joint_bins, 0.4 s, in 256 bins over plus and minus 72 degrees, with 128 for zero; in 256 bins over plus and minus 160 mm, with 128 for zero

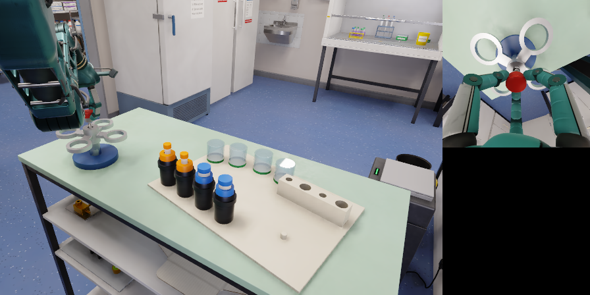R joints -48 34 83 -15 -81 -159, 457 376 159, -1 -1 -100, -91 -41 2, 29, tips 0 -23 151, 20 12 151, -19 11 151. Torso joints 829. Base. Camera -122 -372 528, 78 39 -48, 46 -89 3

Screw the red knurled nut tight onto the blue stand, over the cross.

129 128 123 129 132 129 24 128 129 128 128 128 128 128 128 128 128 128 128 128
